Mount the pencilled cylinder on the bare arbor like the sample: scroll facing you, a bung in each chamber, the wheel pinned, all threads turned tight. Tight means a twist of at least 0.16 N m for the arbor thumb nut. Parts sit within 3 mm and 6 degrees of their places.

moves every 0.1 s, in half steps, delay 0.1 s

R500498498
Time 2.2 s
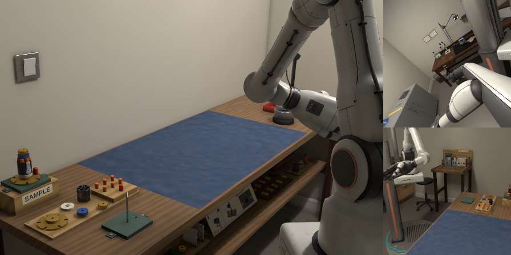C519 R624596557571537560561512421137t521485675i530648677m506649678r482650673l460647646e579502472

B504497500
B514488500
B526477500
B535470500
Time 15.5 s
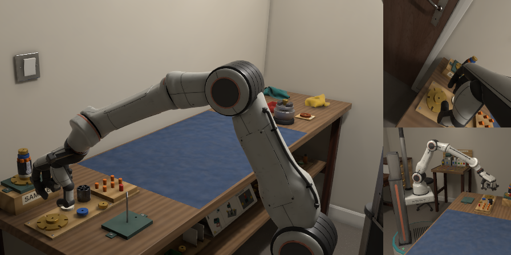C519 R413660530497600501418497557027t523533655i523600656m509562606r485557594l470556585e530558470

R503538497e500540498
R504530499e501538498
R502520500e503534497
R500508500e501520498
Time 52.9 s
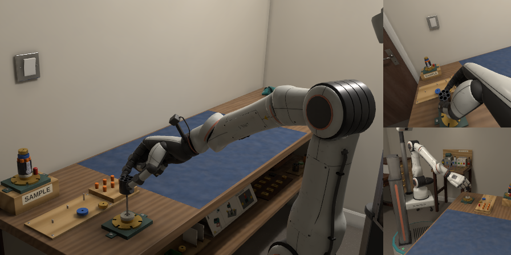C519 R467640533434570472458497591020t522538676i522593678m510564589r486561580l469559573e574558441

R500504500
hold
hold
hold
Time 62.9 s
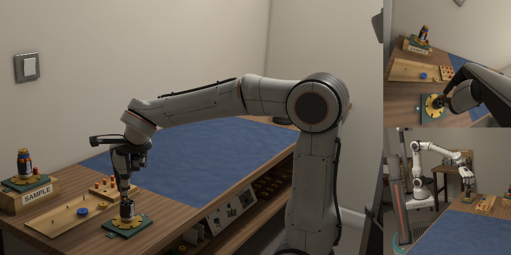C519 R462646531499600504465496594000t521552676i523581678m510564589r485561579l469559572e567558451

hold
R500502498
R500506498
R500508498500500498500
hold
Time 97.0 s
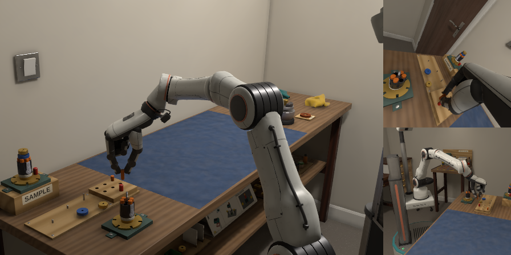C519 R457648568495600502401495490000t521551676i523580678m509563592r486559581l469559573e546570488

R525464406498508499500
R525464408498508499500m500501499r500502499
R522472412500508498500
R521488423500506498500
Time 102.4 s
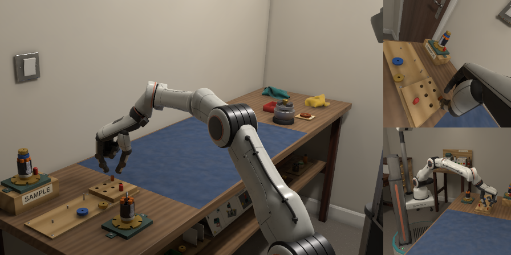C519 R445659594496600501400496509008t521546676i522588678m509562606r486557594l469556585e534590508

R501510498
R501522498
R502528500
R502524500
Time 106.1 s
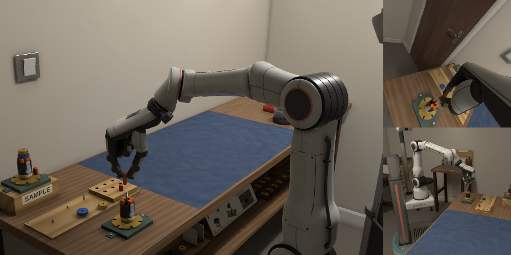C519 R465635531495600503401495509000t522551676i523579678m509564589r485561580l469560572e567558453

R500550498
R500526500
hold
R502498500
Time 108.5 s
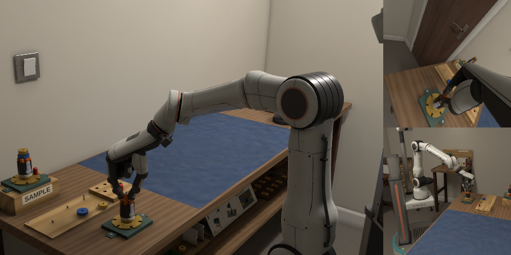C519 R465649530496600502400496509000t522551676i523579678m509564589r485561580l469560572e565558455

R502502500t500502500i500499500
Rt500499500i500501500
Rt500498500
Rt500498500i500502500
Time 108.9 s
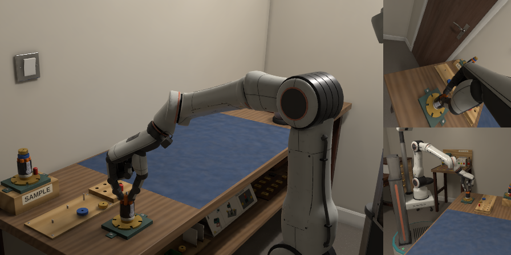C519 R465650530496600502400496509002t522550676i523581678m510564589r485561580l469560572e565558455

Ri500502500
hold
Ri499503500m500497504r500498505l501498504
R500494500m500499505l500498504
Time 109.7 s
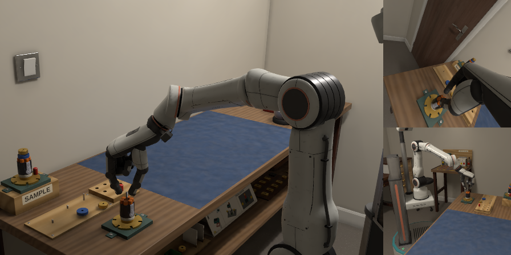C519 R465644531496600502401496509006t521547676i522586678m509562599r486557588l469556580e565558454

R479510595498512500500i499502500m500500503r500500503l501500502
R478520600498512500500m500500503r500500503
R478522600500512502500m500500503l500499502
R478524600502512501500
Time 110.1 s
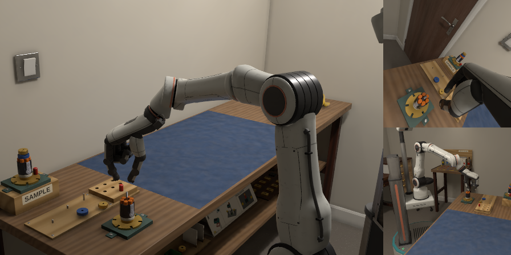C519 R461644549497600501402497517010t521544676i522589678m509563602r486557593l469557582e556560467

R479534595502512501500m500499502l501499501
R480546589502510501500
R485552567l501500501
R492546545
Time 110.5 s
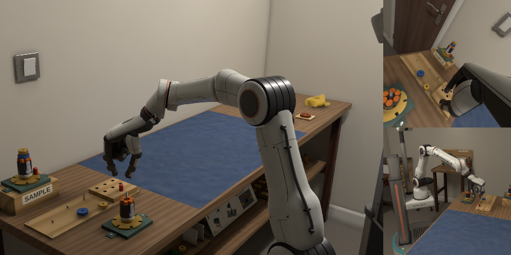C519 R456652570497600501403497525010t521544676i522589678m509562605r486557594l470556584e548567482

R497528521
hold
R500498498502502501500
hold
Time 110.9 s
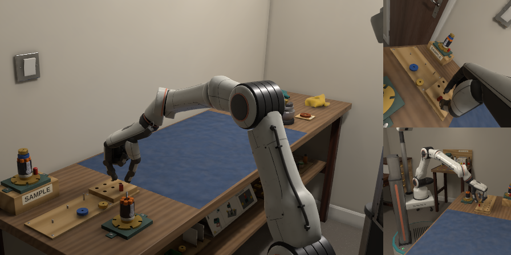C519 R455658576496600501403496525010t521544676i522589678m509562605r486557594l470556585e545570488

hold
R501514498
R501528498
R500532498
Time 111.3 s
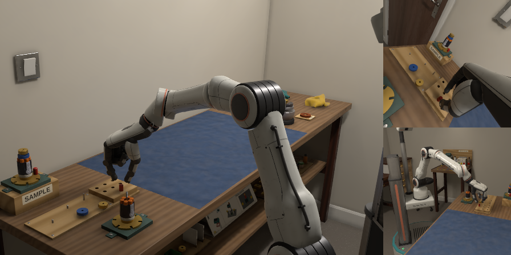C519 R455659576496600502404496526010t521544676i522589678m509562605r486557594l470556585e545570487

R500526498
R501516498
hold
hold
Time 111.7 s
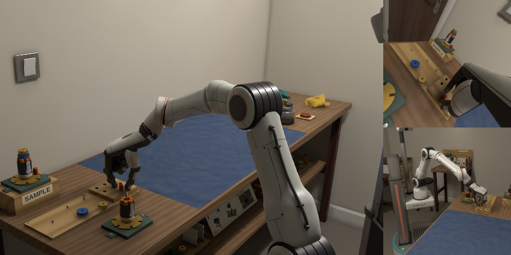C519 R455665576496600502404496526010t521544676i522589678m509562605r486557594l470556585e544571489

Rt500502500i500498500
Rt500504500i501495500
Rt500504500
Rt500504500i501495500
Rt500504500i500495500
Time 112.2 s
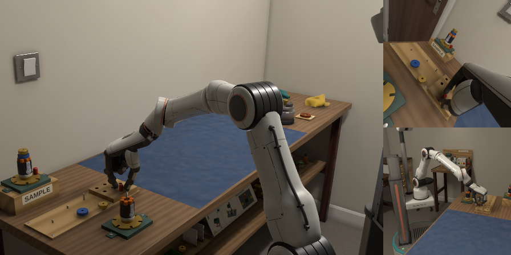C519 R455665576496600502404496526005t522548676i523585678m509562605r486557594l470556585e544571489

hold
Rt499500500i500499500
Rt500504498i501496498m500500499r500500498l500500498
R500494498t501507498i501493498m500499495r500500496l501500496
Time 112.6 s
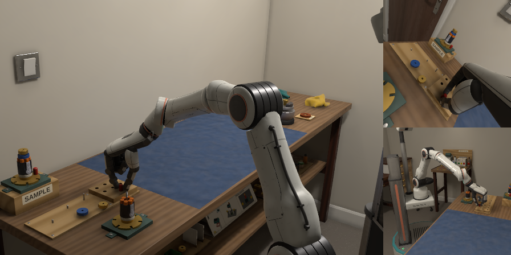C519 R455665576496600502404496526001t521549677i522582679m509562605r486557594l470556585e544571489

R501478498i501494498r500500496
R503460495i501494498m500500495r500500496l501501496
R510444481t501507498m500500495r500500496l501501496
R517440461i501494498r500500496
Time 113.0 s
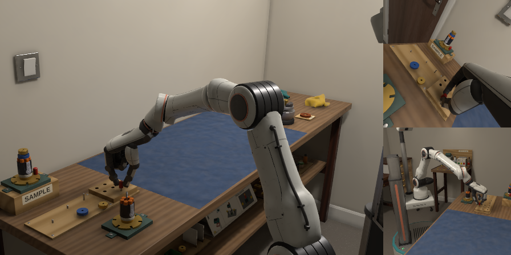C519 R455661576496600502404496526000t521550676i523581678m509561600r486557590l470556580e545570487

R528448436m500500496r500501496l500501497
R536460419m500500496r500501496l500501497
R541464412
R541464412m500500496r499501496l500501497
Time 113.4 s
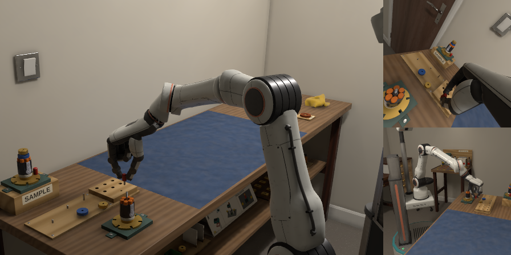C519 R460650564495600503404495526000t522551676i523581678m509561595r486557584l470558576e552563475

R541468414
R538476417m500501497r499502498
R528506438
R516538463m500502498r500502499l500501499
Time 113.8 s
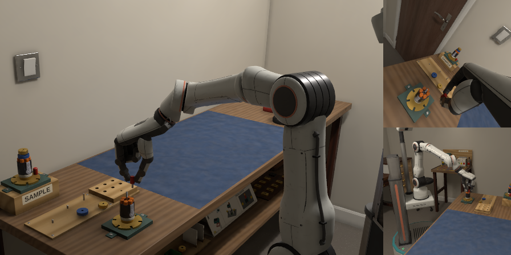C519 R468644545495600503404494526000t522551676i523581678m510562591r486558581l469559573e563558458

R507560484
R503564495r500502499
R502558500
R502548500
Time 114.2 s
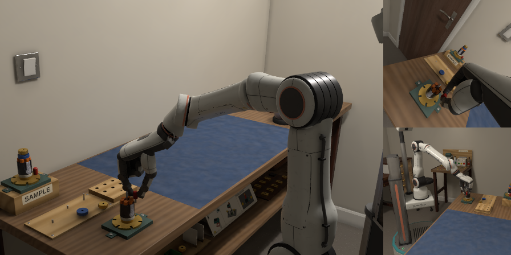C519 R471654540496600502404496526001t522551676i523581678m510564589r486560580l469560572e564558457

R501526498
R500508500
hold
hold
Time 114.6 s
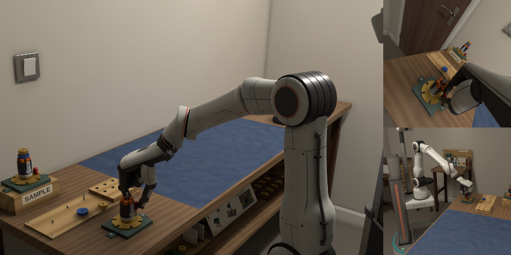C519 R471661541496600502404496526001t522551676i523581678m510564589r486561580l469560572e563559459

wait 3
R501502498
R500506498
R500506498
R500504498
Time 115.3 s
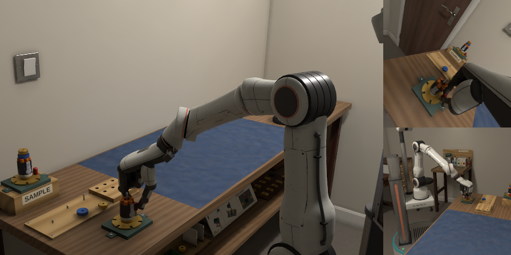C519 R470662540496600502404496526001t522551676i523581678m510564589r486561580l469560572e562559459

R500504500
R500504500
R500506500
R502506500
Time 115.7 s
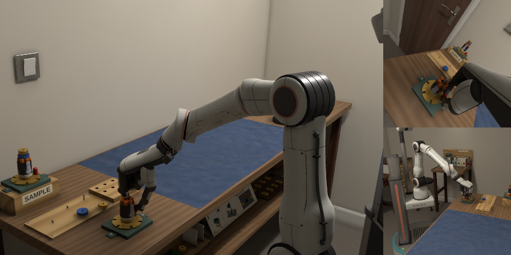C519 R470663540496600502404496526001t522551676i523581678m510564589r486561580l469560572e562559460

hold
hold
hold
R500504498502500501500
R500510498
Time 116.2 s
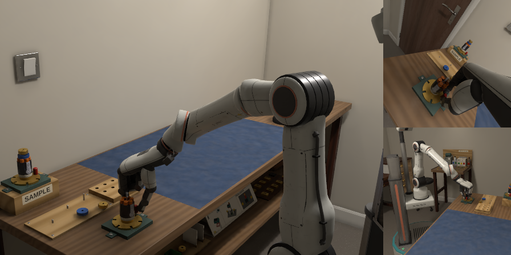C519 R471664541496600502404496526001t522551676i523581678m510564589r486561580l469560572e562559460

R501514498503500503500
R502512500
R502506500500500502500
hold
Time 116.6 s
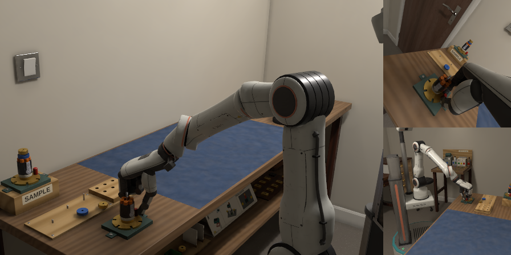C519 R471667540494600504404494526001t522551676i523581678m510564589r486561580l469560572e562559460

hold
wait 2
R500500498
hold
hold
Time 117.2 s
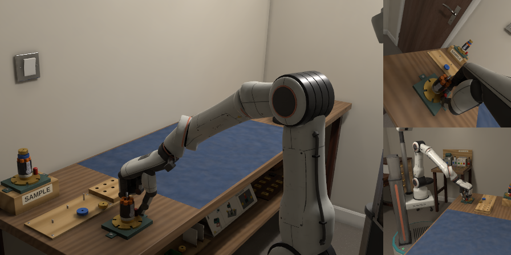C519 R471667540494600504404493526001t521551676i523581678m510564589r486561580l469560572e562559460

Rt501505499i500495499
Rt500502500i500498500
Rt500499500i500501500
Rt500499500
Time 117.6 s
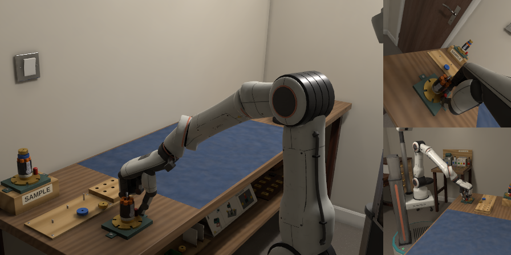C519 R471667540494600504404493526002t521550677i523581678m510564589r486561580l469560572e562559460

R500502500t500498500i500502500
Rt501498500i500503500
hold
Rt500499500
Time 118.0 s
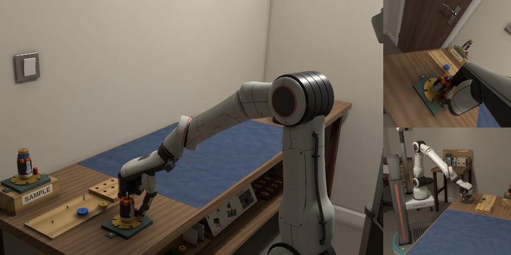C519 R470667540494600504404493526005t522547677i523584678m510564589r486561580l469560572e562559460

Ri499502500m500500503r500500504l500499502
Rt500499500m499498510r500499506l501497507
R500494500t500499500m499499507r500497510l502495507
R500474500m499499510r500498506l500499505
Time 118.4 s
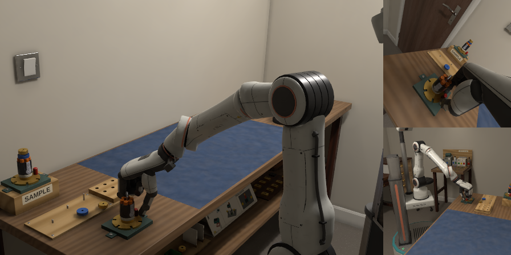C519 R470667540494600504404493526007t522547676i522587678m509562595r486560585l469557577e562559460

R501452498m500500507l500500504
R501428498m500500507r500500503l500501504
R500416500l501500502
R496408501m500500502r500500503l501500502
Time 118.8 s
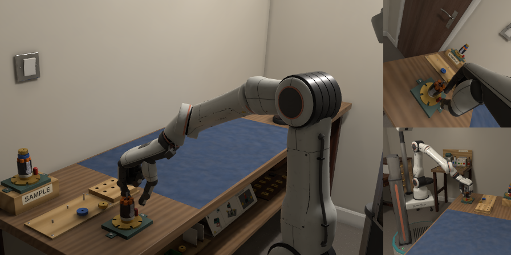C519 R470656540494600504404493526007t522546676i522587678m509562604r486558591l469556583e564558457

R485418499t500497500i500503500r500499502l501499501
R453452501t500491500i499509500
R420494502497500497500t500488500i499512500l500499501
R404520504
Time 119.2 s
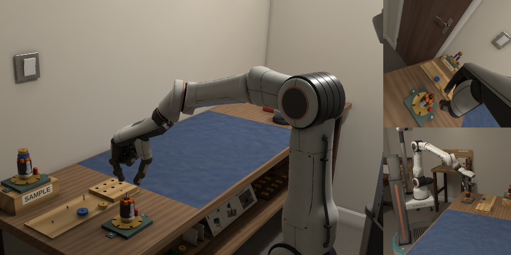C519 R464642541494600503404493526016t521540676i522592678m509562605r486557593l470555584e565558455

R404524504
R408530503500500500500
R412540502
R424556501
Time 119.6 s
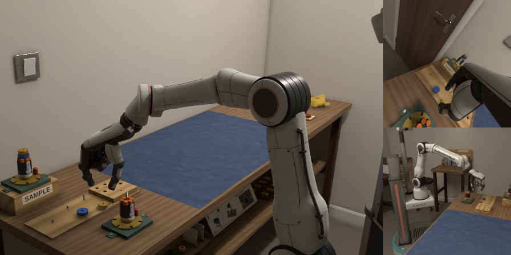C519 R443648542497600502404497526026t521534676i521599678m509562605r486557593l469555585e552561466

R441568502
R459564501
R475550500
R489526498
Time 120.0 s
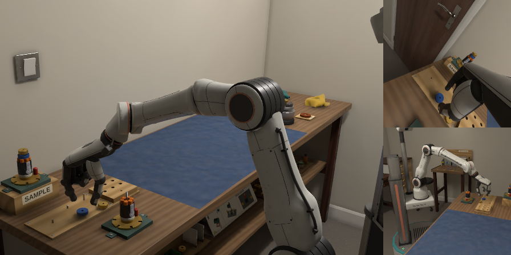C519 R431661543497600501403497526026t521534676i521599678m509562605r486557593l469555585e542566473

hold
R502498500
R504498499500500500500
hold
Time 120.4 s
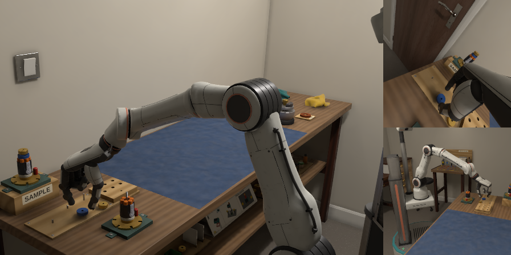C519 R430664543496600502404496526026t521534676i521599678m509562605r486557593l469555585e540567474

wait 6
R501510498
R501524498
R501530498
R502524500
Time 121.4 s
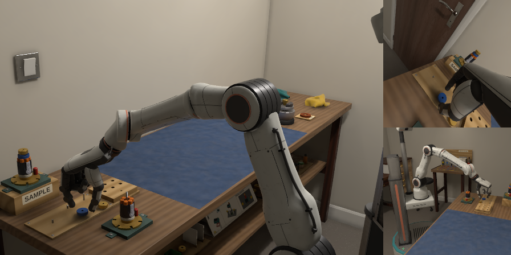C519 R431666542497600502404496526026t521534676i521599678m509562605r486557593l469555585e539567475

R502512500
hold
hold
Rt500506500i500495500
hold
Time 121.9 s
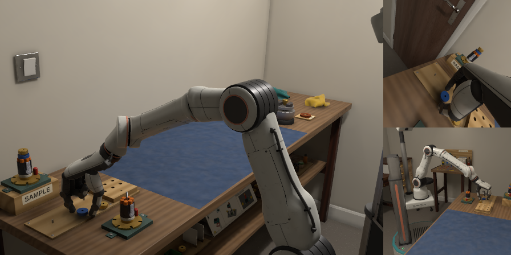C519 R431670543497600502404496526026t521534676i521599678m509562605r486557593l469555585e539568476

Rt500501500i500495500
Ri500495500
Ri500495500
R502500500i500494500
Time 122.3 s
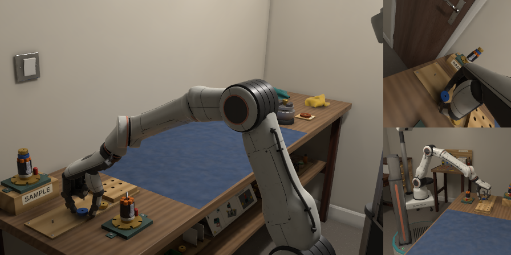C519 R431670543497600502404496526022t521535677i522594678m509562605r486557593l469555585e539567475

Ri500494500
Ri501493500
Rt500503500i500496499
Rt500507499i501493498m500500498r500500498l501501498
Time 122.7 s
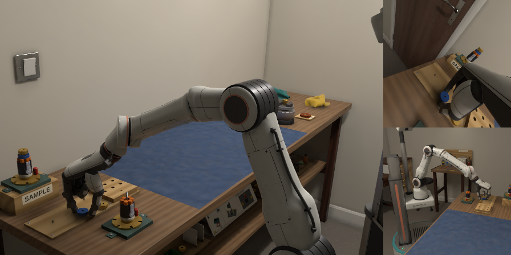C519 R430670543496600502404496526020t521535677i522589679m509562605r486557593l469555585e539567475

Rt500509498i501491497m500499495r500500496l501501496
Rt500509498i501490497m500500495r500500496l501501496
Rt501509499i502489497m500500495r500500496l501501496
Rm500500495r500500496l501501496
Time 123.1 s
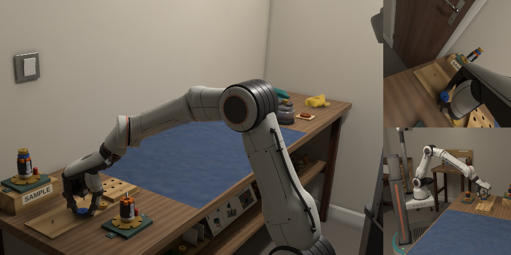C519 R430670543497600502404496526016t521538676i522588679m509562601r486557590l470556581e539568476

R503494497r500501496
R501480498i501489497m500500496r500501496l500501497
R511458495m500500496r499501496l500501497
R527434492500498500500
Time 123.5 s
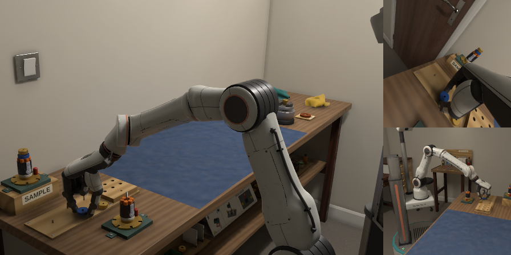C519 R430668543497600502404496526015t521539677i522588679m509562596r486558585l470557577e539567475

R546424487500496500500m500500496r499501497l500501497
R566430482500494500500
R577436480500492500500m500501497r500502498l500501498
R581436477500492500500
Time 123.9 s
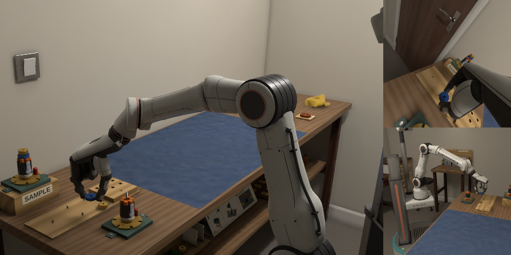C519 R439654540496600502403496524016t522538677i522588678m510562591r486559581l469559573e548562469

R579444477500494498500
R579454477497494497500m500501499r500502499
R571474479497494497500
R560496484
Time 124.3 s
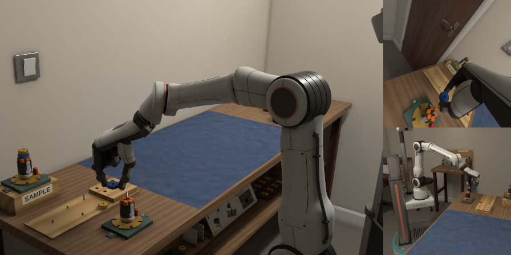C519 R456642535495600503402495519016t522538677i522588678m510563589r486561580l469559572e561559458

R540508488
R519506493
hold
R500500500
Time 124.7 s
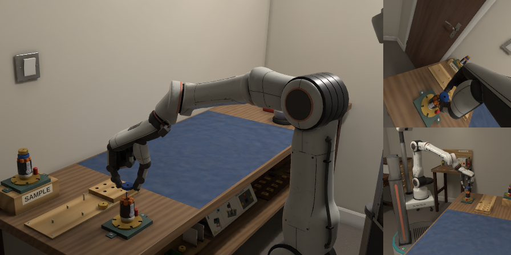C519 R465642532496600502402495518016t522538677i522588678m510564589r486562579l469559572e566558453

hold
hold
hold
hold
R500502498
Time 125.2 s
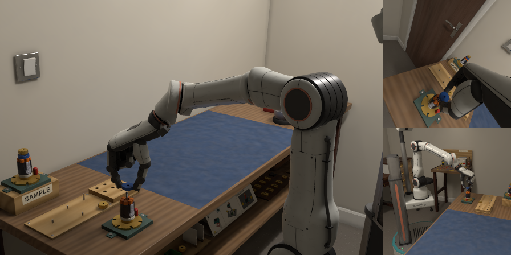C519 R465643533496600502402496517016t522538677i522588678m510564589r486562579l469559572e566558453

R498504499
hold
R500502500
R500502500502500500500
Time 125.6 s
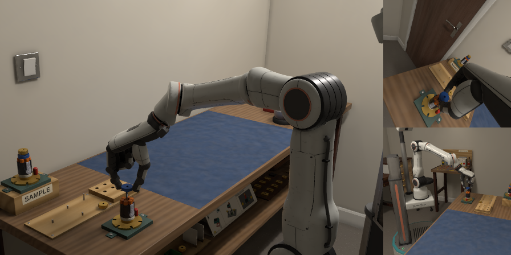C519 R465643532497600502402496517016t522538677i522588678m510564589r486562579l469559572e566558454

R500504500
R500506498
R501506498
R502504500
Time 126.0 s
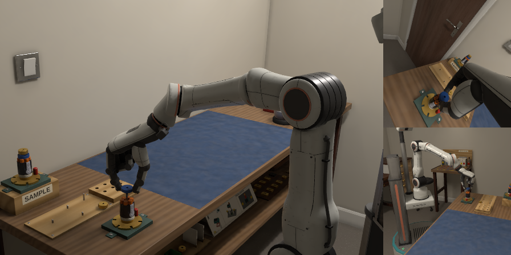C519 R465645532497600502402496517016t522538677i522588678m510564589r486562579l469559572e566558454

hold
hold
hold
R500512500498500499500
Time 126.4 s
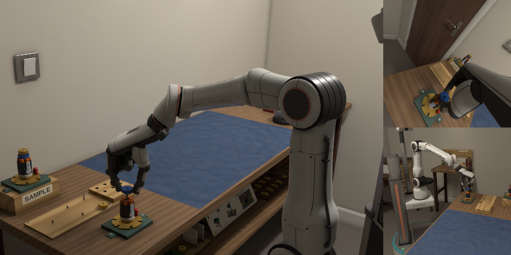C519 R465645533497600502402496517016t522538677i522588678m510564589r486562579l469559572e566558454

R498524500497500495500
R500528500
R500524498
hold
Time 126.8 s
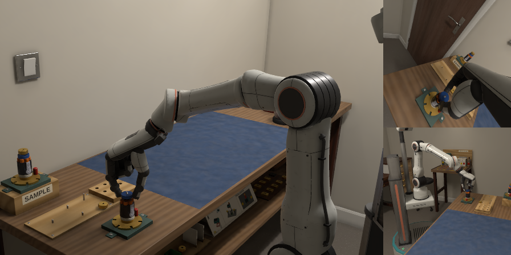C519 R465650533499600501402499517016t522538677i522588678m510564589r486562579l469559572e564558456

R502504500
hold
hold
Rt500507498i501493498
Rt500502499i500498499
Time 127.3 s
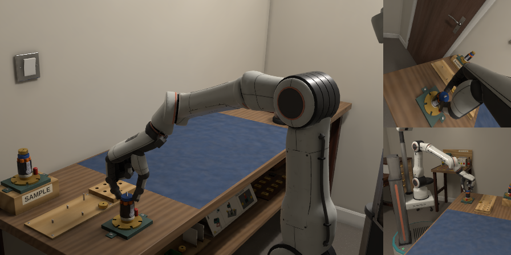C519 R465651533499600501402499517016t522538677i522588678m510564589r486562579l469559572e563558456

Rt500499500i500501500
Rt500499500i500501500
Rt500498500i500501500
Rt500497500i499502500
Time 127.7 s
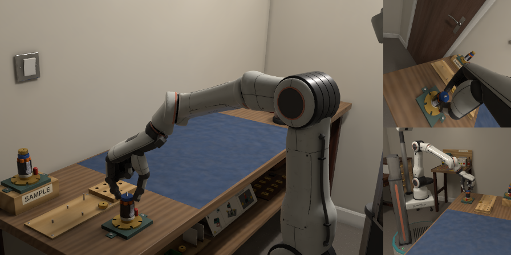C519 R465651533499600501402499517019t521537677i522590679m510564589r486562579l469559572e563558456

Rt500495500i499507500m500499502r500499502l500499502
Rt500497500i500508500m500500503r500500505
Rt500501500m499498510r500499506l501497507
Ri500502500m499499507r500498504l501499504
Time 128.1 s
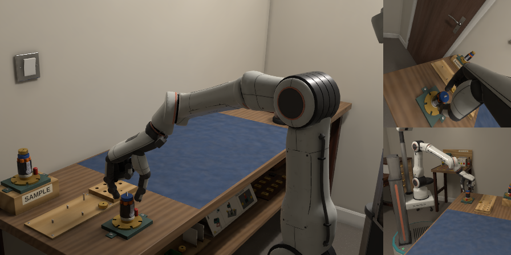C519 R465651533499600501402499517027t521533677i521597679m510563591r486561583l469558574e563558456

R500494498m500500505r500496506l501498507
R500476498m500500503r500497505l501499506
R502454500m500500503r500499506l501499505
R502446500m500500503
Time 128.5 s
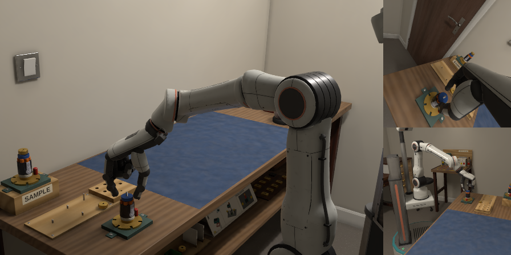C519 R465648533499600501402499517024t521535677i521599679m509562599r486557590l470556583e564558456

R500454500m500500503l500500501
R500474498m500500503r500500501
R500490500m500500503
Rm500500503
